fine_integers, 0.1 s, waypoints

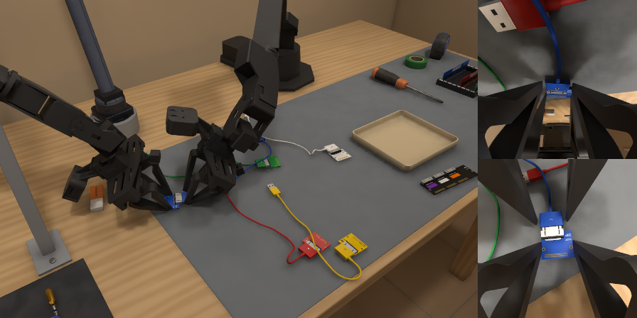R 273 -63 12, 30 44 -85, 80 -60 -2, 34. L 294 -27 19, -34 -51 -79, 82 -57 1, 33. Camera 740 -326 498, -58 55 -61, 69 72 -1
27330,-6289,1213,-24908,-12420,-7020,3386,29355,-2704,1906,24029,12628,-8162,3280

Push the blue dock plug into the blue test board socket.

27365,-6391,1234,-25004,-12450,-6966,2409,29355,-2705,1906,24003,12526,-8235,3263
